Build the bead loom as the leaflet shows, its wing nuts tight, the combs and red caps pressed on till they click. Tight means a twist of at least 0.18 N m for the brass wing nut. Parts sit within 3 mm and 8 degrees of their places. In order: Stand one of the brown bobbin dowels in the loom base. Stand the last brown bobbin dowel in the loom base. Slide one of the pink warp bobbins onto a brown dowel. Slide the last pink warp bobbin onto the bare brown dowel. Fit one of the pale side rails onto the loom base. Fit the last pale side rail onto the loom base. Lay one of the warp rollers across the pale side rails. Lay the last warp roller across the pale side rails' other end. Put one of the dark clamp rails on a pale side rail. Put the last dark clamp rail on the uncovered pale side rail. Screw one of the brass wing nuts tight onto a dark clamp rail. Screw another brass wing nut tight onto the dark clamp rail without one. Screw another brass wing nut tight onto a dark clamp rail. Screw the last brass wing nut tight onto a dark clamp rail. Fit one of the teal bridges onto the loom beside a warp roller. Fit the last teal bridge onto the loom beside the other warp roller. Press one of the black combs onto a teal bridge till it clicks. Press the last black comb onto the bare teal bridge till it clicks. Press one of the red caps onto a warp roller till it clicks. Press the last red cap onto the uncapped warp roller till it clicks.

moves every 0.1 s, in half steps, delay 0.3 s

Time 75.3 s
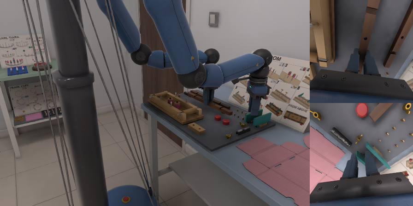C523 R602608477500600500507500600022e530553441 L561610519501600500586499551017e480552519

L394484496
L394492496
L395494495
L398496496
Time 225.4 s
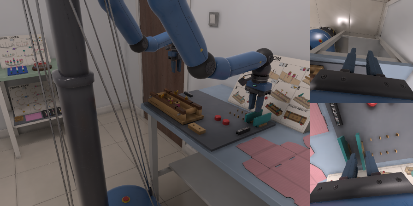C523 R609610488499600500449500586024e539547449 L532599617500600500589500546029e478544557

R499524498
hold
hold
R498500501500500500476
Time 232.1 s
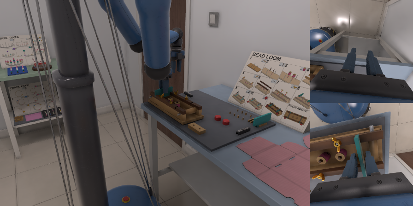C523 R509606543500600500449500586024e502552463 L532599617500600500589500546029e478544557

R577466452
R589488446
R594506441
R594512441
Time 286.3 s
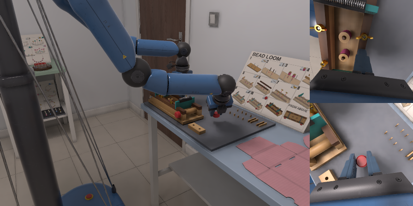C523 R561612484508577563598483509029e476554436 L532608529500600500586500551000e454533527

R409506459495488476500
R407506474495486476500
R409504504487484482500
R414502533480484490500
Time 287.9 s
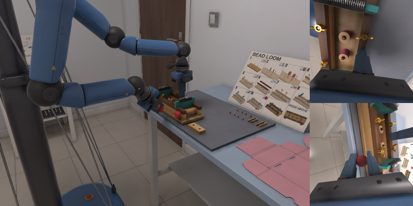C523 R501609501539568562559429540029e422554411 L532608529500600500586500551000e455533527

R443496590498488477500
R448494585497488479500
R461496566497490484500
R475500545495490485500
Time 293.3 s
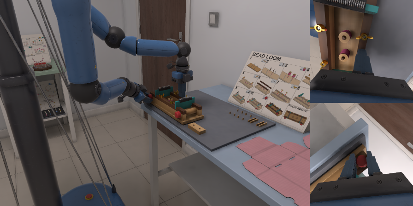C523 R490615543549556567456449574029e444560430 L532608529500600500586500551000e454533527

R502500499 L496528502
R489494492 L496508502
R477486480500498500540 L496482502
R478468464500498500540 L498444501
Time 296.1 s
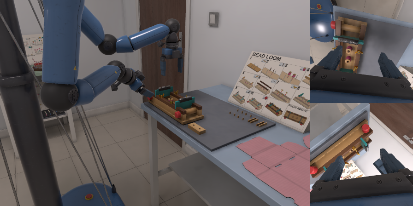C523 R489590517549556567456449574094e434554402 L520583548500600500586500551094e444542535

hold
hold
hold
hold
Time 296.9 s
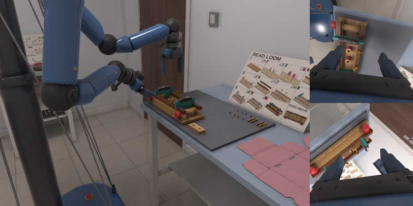C523 R489590517549556567456449574094e434554402 L520583548500600500586500551094e444542535

done
